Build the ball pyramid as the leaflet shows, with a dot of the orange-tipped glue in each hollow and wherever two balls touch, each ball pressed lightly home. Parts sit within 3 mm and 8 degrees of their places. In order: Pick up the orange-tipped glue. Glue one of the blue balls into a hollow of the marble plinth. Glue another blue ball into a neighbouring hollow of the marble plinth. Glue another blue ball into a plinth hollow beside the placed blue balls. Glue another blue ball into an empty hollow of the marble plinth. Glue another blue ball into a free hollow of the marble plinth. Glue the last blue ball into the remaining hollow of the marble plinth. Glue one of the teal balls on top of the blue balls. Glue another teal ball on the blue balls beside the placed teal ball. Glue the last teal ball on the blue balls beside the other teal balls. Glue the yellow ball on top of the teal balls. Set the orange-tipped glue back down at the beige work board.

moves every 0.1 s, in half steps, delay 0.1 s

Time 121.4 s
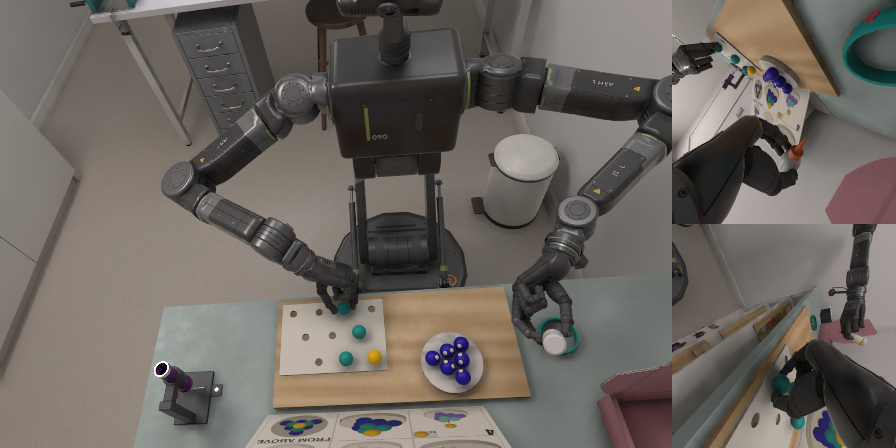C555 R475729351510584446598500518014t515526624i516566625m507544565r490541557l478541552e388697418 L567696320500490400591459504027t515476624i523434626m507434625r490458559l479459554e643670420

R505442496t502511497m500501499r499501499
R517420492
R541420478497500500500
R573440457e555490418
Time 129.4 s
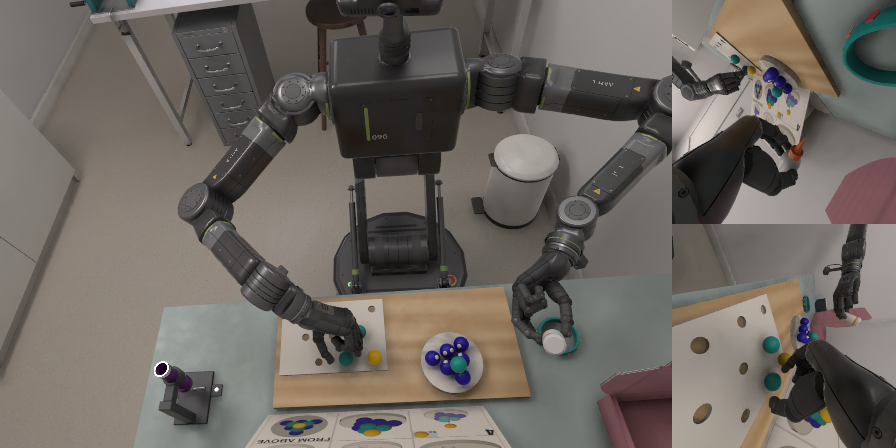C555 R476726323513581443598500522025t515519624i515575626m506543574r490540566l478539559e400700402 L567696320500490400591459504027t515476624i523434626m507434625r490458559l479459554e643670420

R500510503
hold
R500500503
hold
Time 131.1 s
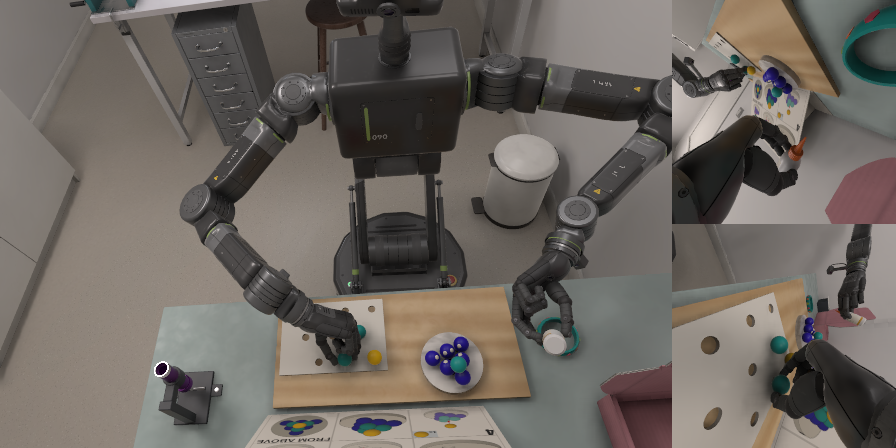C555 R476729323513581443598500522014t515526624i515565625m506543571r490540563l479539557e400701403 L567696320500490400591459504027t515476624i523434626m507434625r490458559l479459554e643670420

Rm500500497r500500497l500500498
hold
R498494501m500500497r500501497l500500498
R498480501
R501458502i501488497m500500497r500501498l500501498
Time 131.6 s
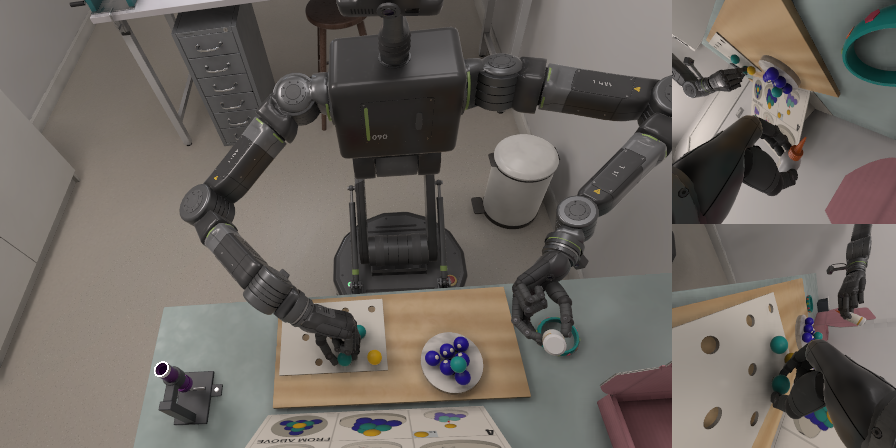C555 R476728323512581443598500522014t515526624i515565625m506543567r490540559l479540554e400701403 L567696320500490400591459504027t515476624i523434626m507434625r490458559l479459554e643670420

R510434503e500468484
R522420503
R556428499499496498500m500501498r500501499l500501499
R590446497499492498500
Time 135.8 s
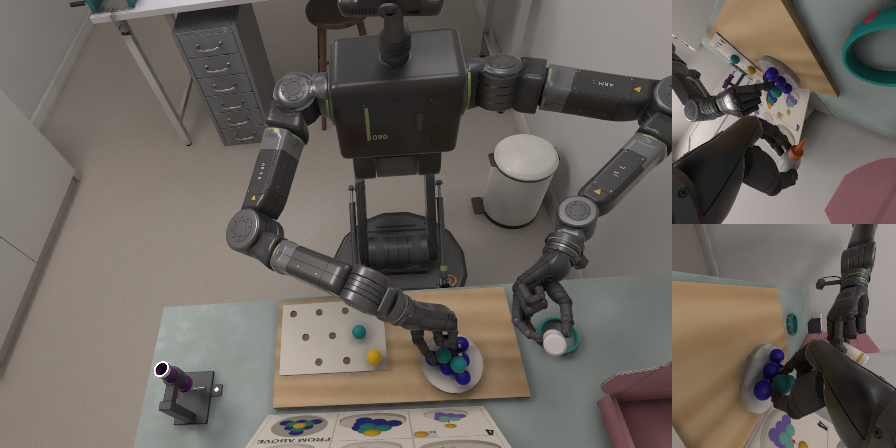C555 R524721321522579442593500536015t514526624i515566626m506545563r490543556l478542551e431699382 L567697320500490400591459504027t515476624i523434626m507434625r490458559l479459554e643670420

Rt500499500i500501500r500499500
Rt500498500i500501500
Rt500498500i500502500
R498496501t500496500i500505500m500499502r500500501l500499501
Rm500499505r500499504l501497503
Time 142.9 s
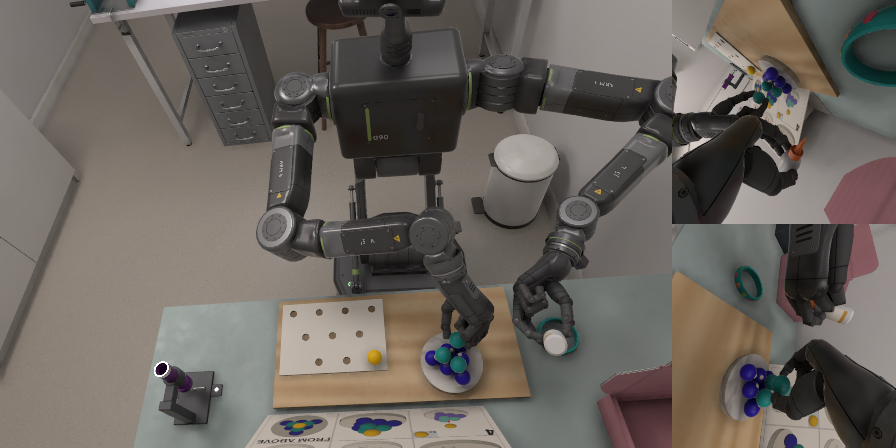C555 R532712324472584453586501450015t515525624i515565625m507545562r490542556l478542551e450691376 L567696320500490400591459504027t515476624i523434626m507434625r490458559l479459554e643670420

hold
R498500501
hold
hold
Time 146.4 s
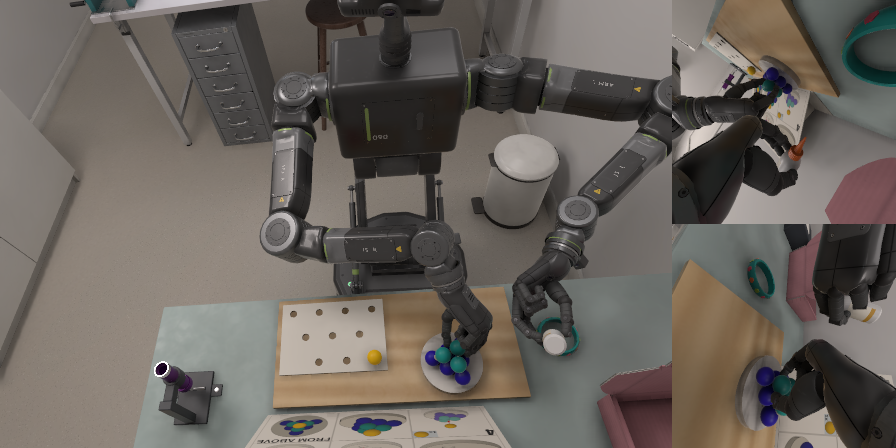C555 R532721324472584453587500450015t515525624i515565625m507545562r490543556l478542551e450696377 L567696320500490400591459504027t515476624i523434626m507434625r490458559l479459554e643670420

Rt499500500i500501500
R497496502t499499500i500501500
Rt499498500i500502500
Rt499498500i500502500
Rt500497500i500503500
Rt500499500m500500501
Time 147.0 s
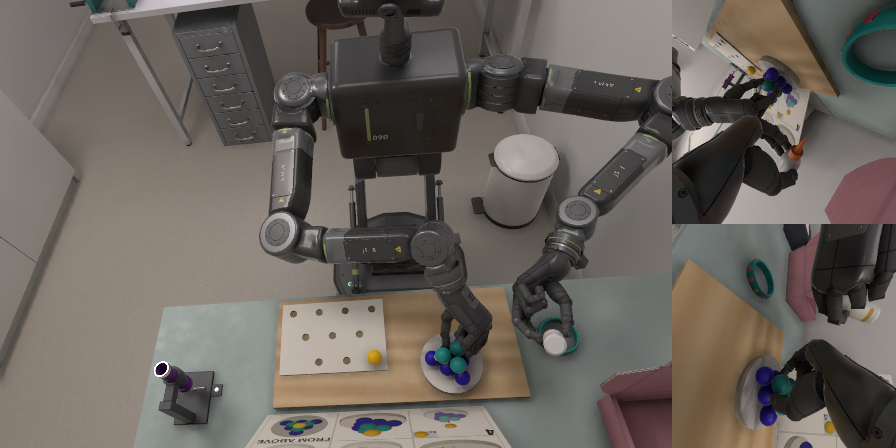C555 R532721324473584453587500450019t515523624i515568626m507545562r490543556l478542551e450696377 L567696320500490400591459504027t515476624i523434626m507434625r490458559l479459554e643670420

Ri500504500m500499505r500498504l500500503
Rm500499506r500499504l500499504
R500494503m500500506r500498507l501497506
R500478503m500500506l501498503
R494460502t500498501i500502500m500500505r500499505
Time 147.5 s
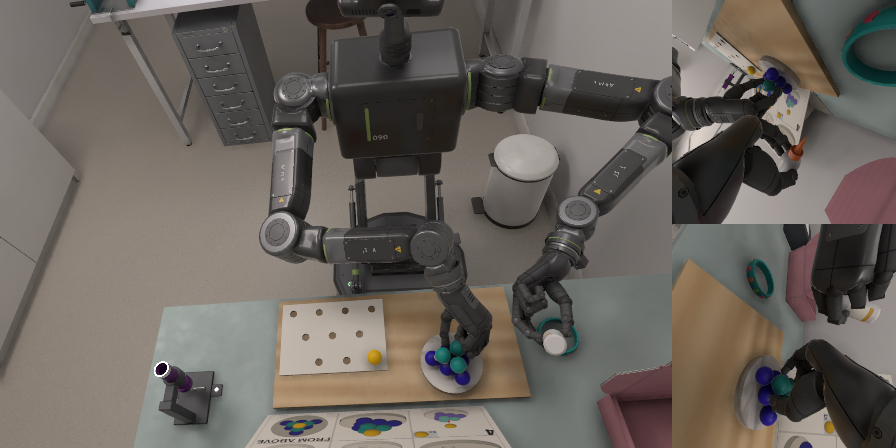C555 R532721324473584453587500450022t515522624i515572626m507544568r490541560l478541555e450696377 L567696320500490400591459504027t515476624i523434626m507434625r490458559l479459554e643670420

R480448503500494500500m500499504r500500502l500500502e481470495
R458450502498486501500t500498500r500500502e455472498 L494496502
R433470502497468500500 L476496499498500501500
R410496503497454500500r500500501l501500501 L451498496497502502500
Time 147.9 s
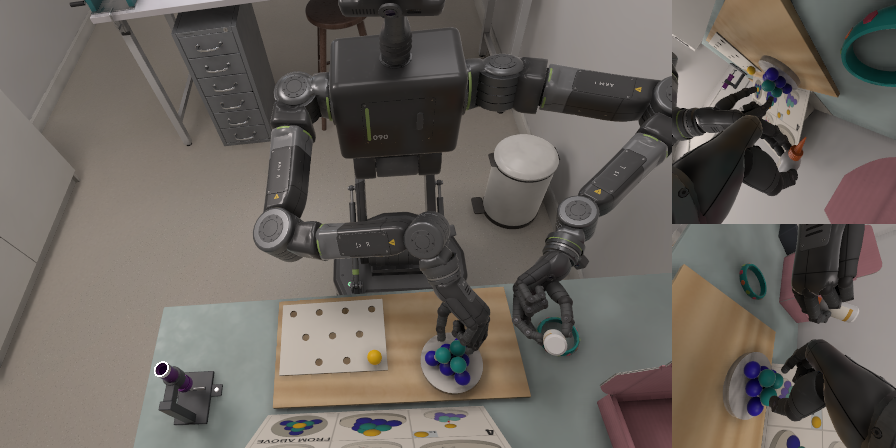C555 R529712324474584452589500454024t515520625i515574626m507544573r490540565l478540558e446691376 L567696320500490400591459504027t515476624i523434626m507434625r490458559l479459554e643670420

R394512502497446500500m499500501 L418498491492504503500e471506441
R387518503497442500500l501500501 L396498485491506505500e456512422
R386520501497442500500l500499501 L379498484492508506500
R389520502497444500500 L373500481491508507500
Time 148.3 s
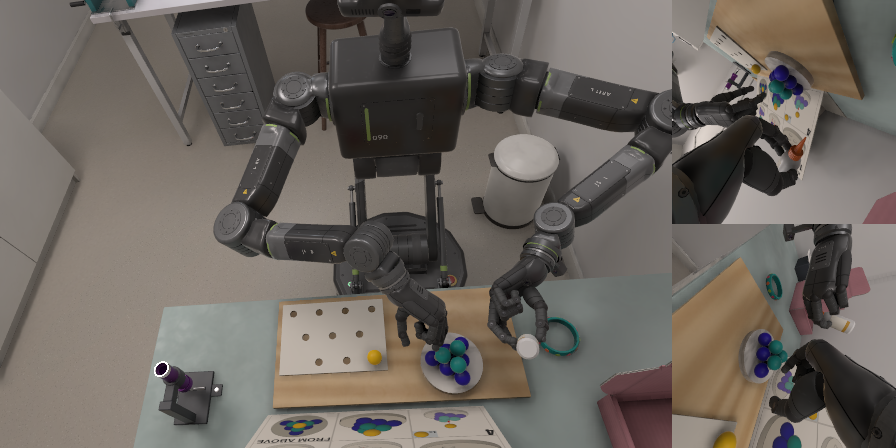C555 R511713324492582444599500485025t515520624i515574626m506543574r490540566l479540559e423693383 L553696318498487401592461504027t515476624i523434626m507434625r490458559l479459554e637672409

R409516501497450500500 L378500485489508506500
R432516501497458500500 L390504488489506506500
R457522501497474500500 L423512493494504505500
R473528501 L453522496e461524470
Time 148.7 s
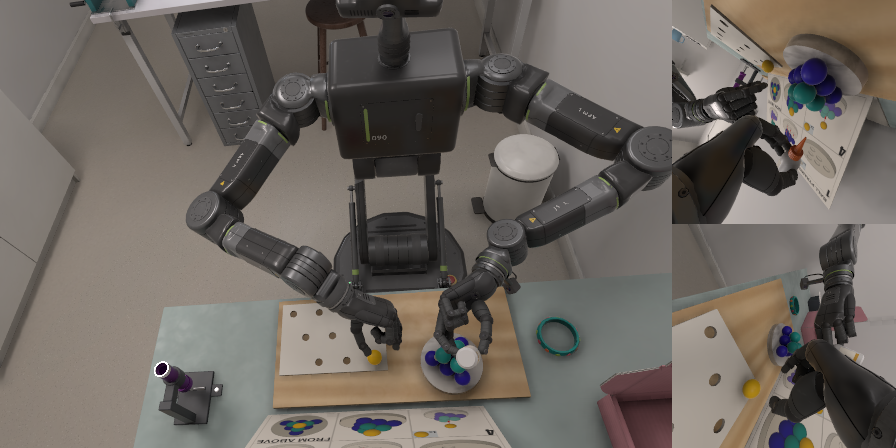C555 R494717324511581442598500519025t515520624i515574626m506543574r490540566l478539560e408695393 L529697314494480402594465502027t515476624i523434626m507434625r490458559l479459554e623678393

R487522503 L482518499e482510487
hold
hold
hold
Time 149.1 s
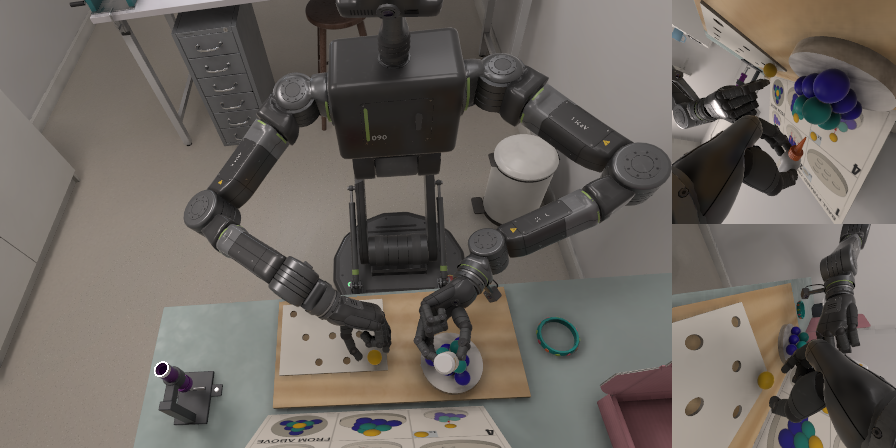C555 R490721324514581442597500524025t515520624i515574626m506543574r490540566l478539560e406697395 L523700313494479402594467501027t515476624i523434626m507434625r490458559l479459554e618681389

hold
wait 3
R503498500
hold
R501498502
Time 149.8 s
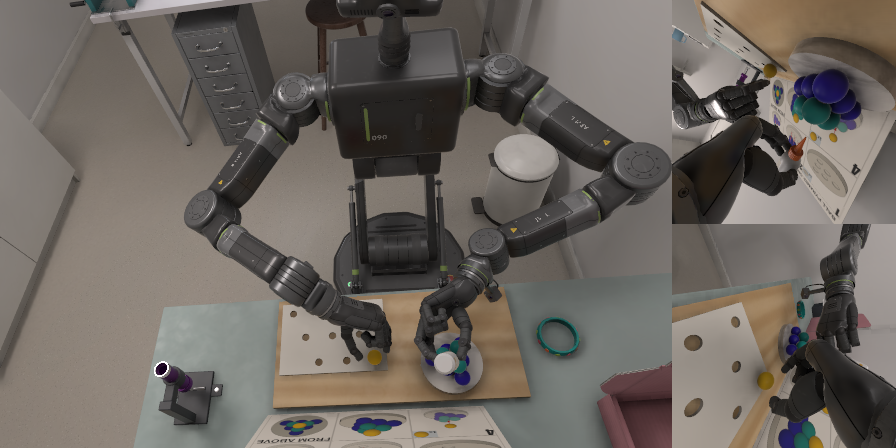C555 R490721323514581443597500524025t515520624i515574626m506543574r490540566l478539560e406697395 L523700313494479402594467501027t515476624i523434626m507434625r490458559l479459554e619681389

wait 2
L502508506
L506518508
L510526510
L510522510
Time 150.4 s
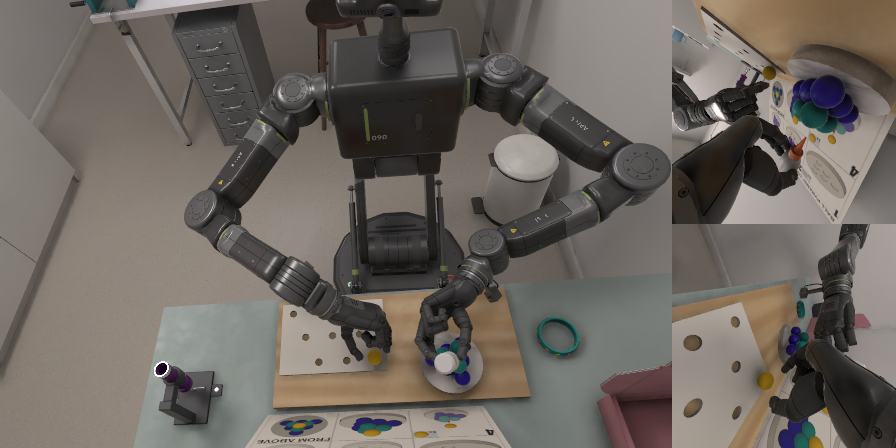C555 R490721324514581442597500524025t515520624i515574626m506543574r490540566l478539560e407697395 L524702314494479402594467501027t515476624i523434626m507434625r490458559l479459554e619682390

L506516508
L502508506
hold
hold
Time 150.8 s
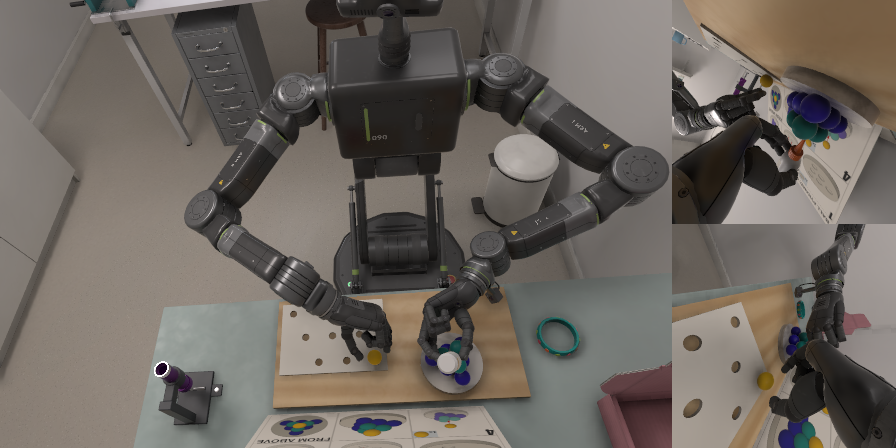C555 R490721324514581442597500524025t515520624i515574626m506543574r490540566l478539560e407697395 L525706315494479402594467501027t515476624i523434626m507434625r490458559l479459554e620685391

hold
L497484500
L493474501
L484476505502502499500
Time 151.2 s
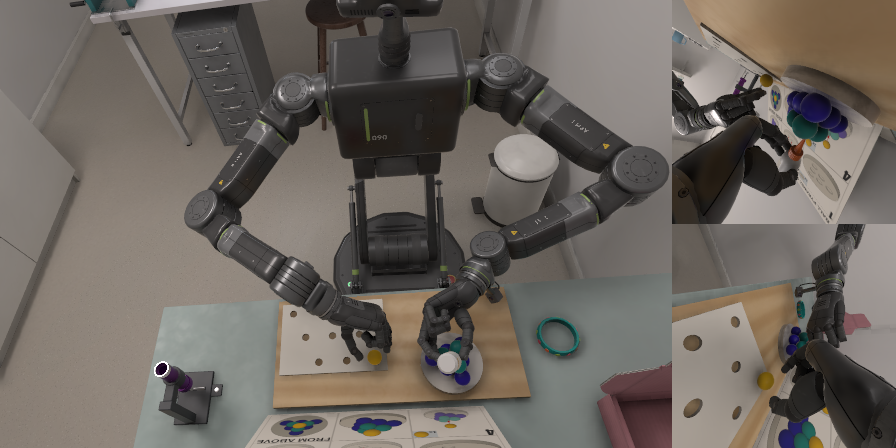C555 R490721324514581442597500524025t515520624i515574626m506543574r490540566l478539560e407697395 L525705315494479402594467501027t515476624i523434626m507434625r490458559l479459554e620685391

L479490512
L484506515500500500500
L491516515
L500518510
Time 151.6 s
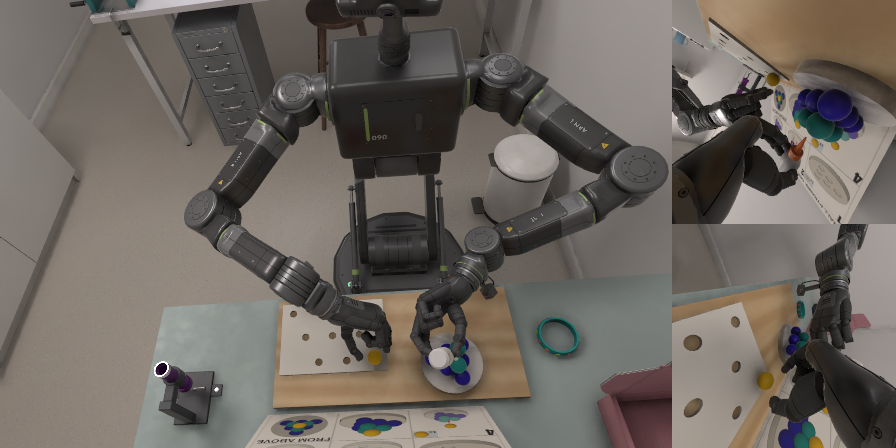C555 R490721324514581442597500524025t515520624i515574626m506543574r490540566l478539560e407697395 L522704317493480402594466500027t515476624i523434626m507434625r490458559l479459554e618683389

L502508506
L504504505
hold
hold
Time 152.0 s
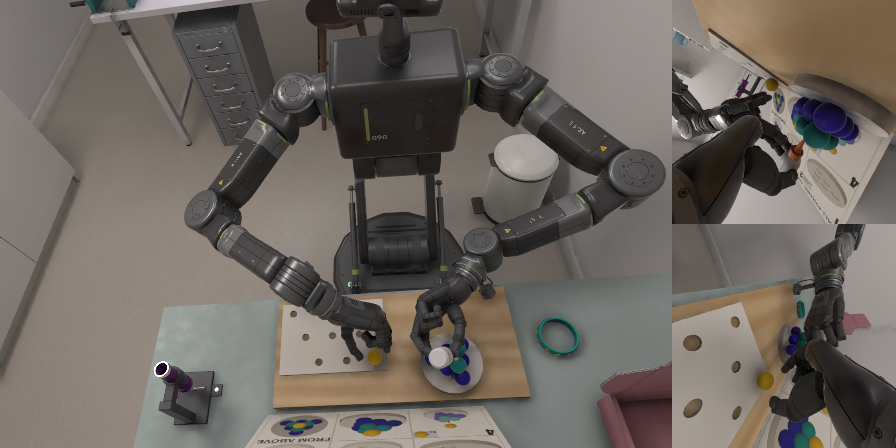C555 R490721324514581442597500524025t515520624i515574626m506543574r490540566l478539560e407697395 L522706317493480402594466501027t515476624i523434626m507434625r490458559l479459554e618685390

hold
L499484498
L500474497
L508474504
L517490509
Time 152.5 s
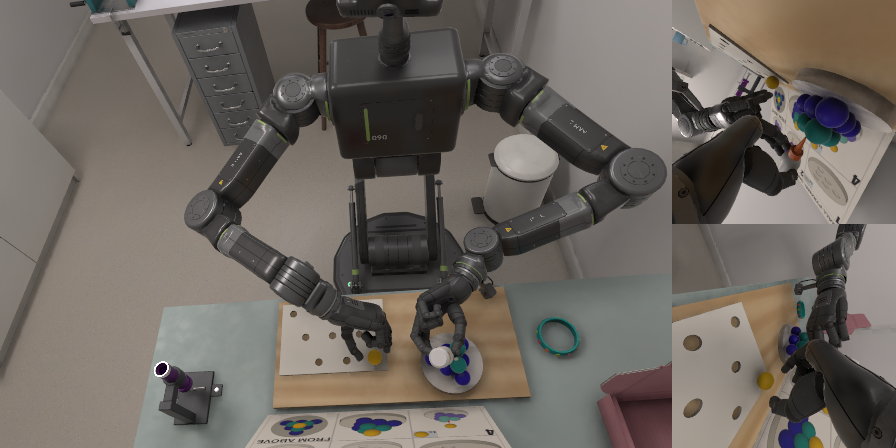C555 R490721323514581442597500524025t515520624i515574626m506543574r490540566l478539560e407697395 L522704317493480402594466501027t515476624i523434626m507434625r490458559l479459554e618684390

L520506512e516498513
L516516510
L509516508
L505512506
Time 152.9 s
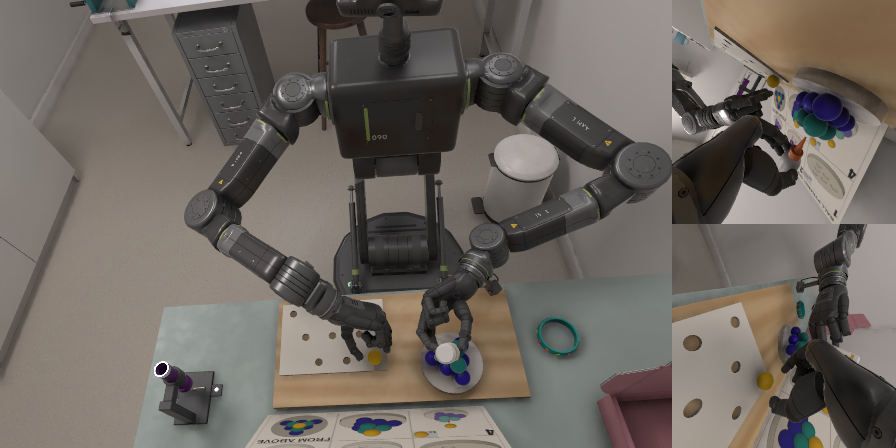C555 R490721324514581442597500524025t515520624i515574626m506543574r490540566l478539560e407696395 L525704318493480402594466501027t515476624i523434626m507434625r490458559l479459554e621683392

hold
hold
hold
R500512503 L502476503
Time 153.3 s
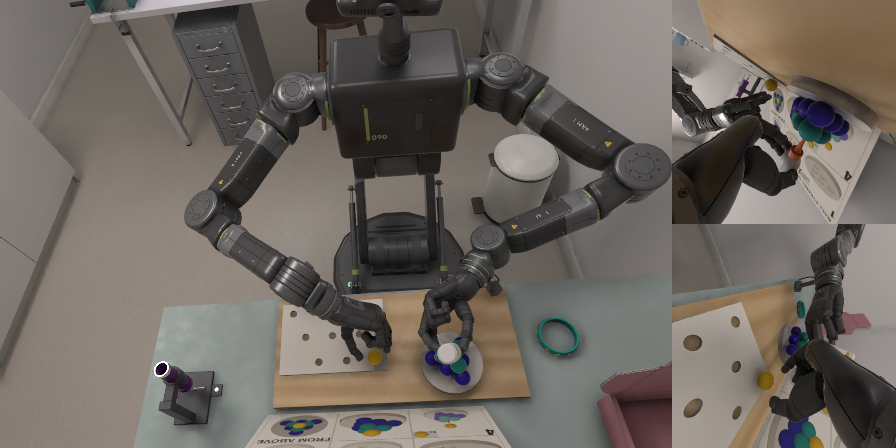C555 R490721323514581443597500524025t515520624i515574626m506543574r490540566l478539560e407697395 L526706319493480402594466501027t515476624i523434626m507434625r490458559l479459554e622685392

R500528503 L511458501
R498534501 L542452502503498498500
R498530501 L582464504506494495500
R500518503 L613474504509492493500
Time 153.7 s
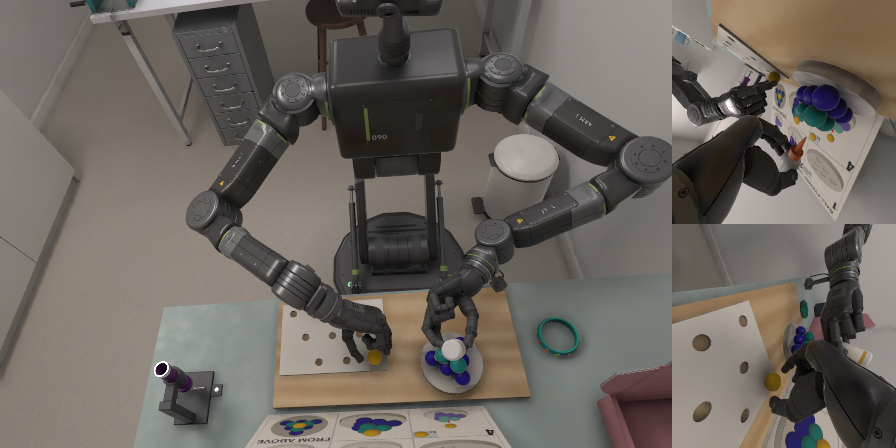C555 R490726324514581443597500524025t515520624i515574626m506543574r490540566l478539560e407699396 L529700319494480402594466501027t515476624i523434626m507434625r490458559l479459554e624680394

R501510504t500502500i500496500 L629482505509492493500e571460586
Rt500505500i500494500 L623488504509494493500e561466587
Ri500494500 L612492503508494494500e547476578
R500498500t500504500i500494499 L588490501506494495500e534478562
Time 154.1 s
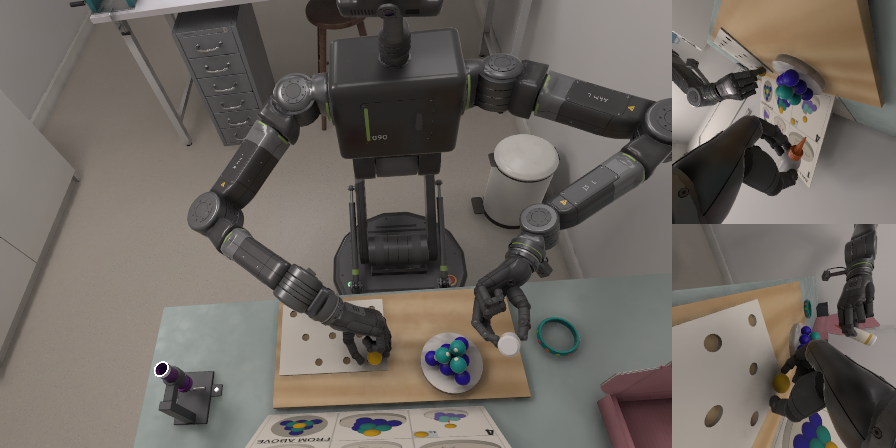C555 R490729324514581442597500524022t515521624i515572626m506543574r490540566l478539560e407700396 L552697320498487401592461503027t515476624i523434626m507434625r490458559l479459554e638673410

Rt500504500i500494499 L565494502505494496500
Ri500499500 L532494502
Rt500504500 L512496503
Rt500502499i500496499
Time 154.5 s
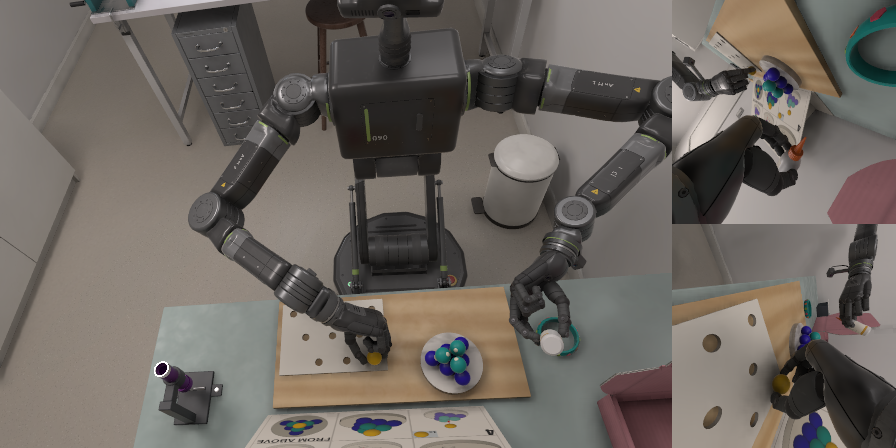C555 R491729324514581443597500524016t515525624i515568625m506543574r490540566l478539560e407700396 L566696320501490400591459505027t515476624i523434626m507434625r490458559l479459554e643670420

Rt501506499i501491498m500500497r500500498l501501498
Rt501509498i502487497r500500497
Rt501510498m501500497l501501497
Rt501511497m501500497r500500497
